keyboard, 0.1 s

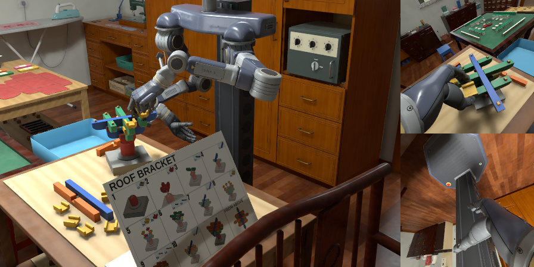R -64 843 1949, 92 13 -38, 4 91 41, 96, tips 15 -12 123, 21 106 124, 4 106 125, -13 107 122, -28 104 102. L -223 574 1525, -14 94 32, 92 0 40, 31, tips 15 -22 125, 24 -68 126, 6 -69 125, -10 -43 56, -22 -42 51. Base. Camera 1606, -1 40 92, 100 3 0

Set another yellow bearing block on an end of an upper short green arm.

L> f3 x15
